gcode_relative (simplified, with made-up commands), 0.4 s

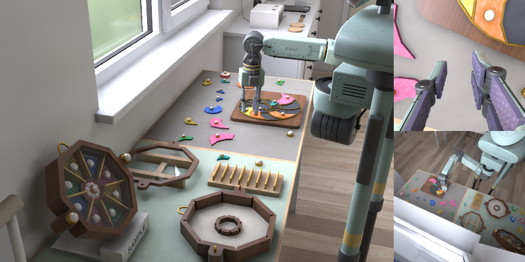R 606 -264 84, 0 -1 -100, -79 -62 0, 30. Base. Camera -42 1127 756, 48 -75 -45, -84 -54 0

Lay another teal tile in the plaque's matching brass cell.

G91 G1 X-11.2 Y105.3 Z0.4 A0.0 B0.0 C-13.1 S29.9
